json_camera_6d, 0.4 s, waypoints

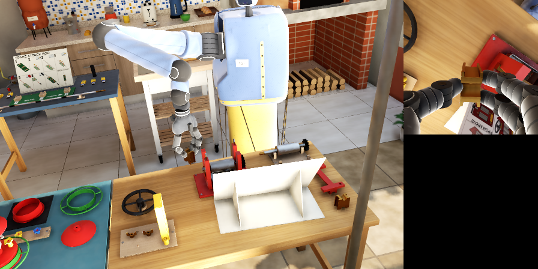R -57 73 1477, 11 85 51, 77 -40 50, 22, tips 0 -22 175, 15 22 178, -15 22 177. Base. Camera 1039, -11 -85 -52
{"arm": {"position": [-0.057, 0.073, 1.477], "rotation": [-0.632, -0.338, 0.697, 0.767, -0.397, 0.503], "gripper": 0.022, "thumb": [0.000, -0.022, 0.175], "index": [0.015, 0.022, 0.178], "middle": [-0.015, 0.022, 0.177]}, "base": [0.000, 0.000, 0.000]}

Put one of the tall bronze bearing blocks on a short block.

{"arm": {"position": [-0.017, 0.029, 1.489], "rotation": [-0.301, -0.470, 0.830, 0.947, -0.248, 0.204], "gripper": 0.007, "thumb": [0.000, -0.001, 0.166], "index": [0.015, 0.004, 0.171], "middle": [-0.015, 0.005, 0.171]}, "base": [0.000, 0.000, 0.000]}
